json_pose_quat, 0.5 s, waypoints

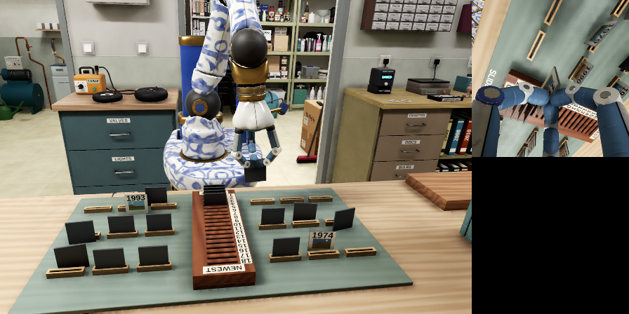R 428 95 128, 6 9 -99, 100 -4 6, 2, tips 0 -10 132, 6 5 132, -6 5 131. Base. Camera 1072 -52 414, -92 15 -37, 15 99 2
{"arm": {"position": [0.428, 0.095, 0.128], "rotation": [0.009, -0.718, -0.694, -0.052], "gripper": 0.002, "thumb": [0.000, -0.010, 0.132], "index": [0.006, 0.005, 0.132], "middle": [-0.006, 0.005, 0.131]}, "base": [0.000, 0.000, 0.000]}

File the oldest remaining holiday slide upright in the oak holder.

{"arm": {"position": [0.451, 0.004, 0.107], "rotation": [0.017, -0.715, -0.696, -0.065], "gripper": 0.000, "thumb": [0.000, -0.004, 0.129], "index": [-0.001, -0.001, 0.125], "middle": [0.000, 0.000, 0.126]}}
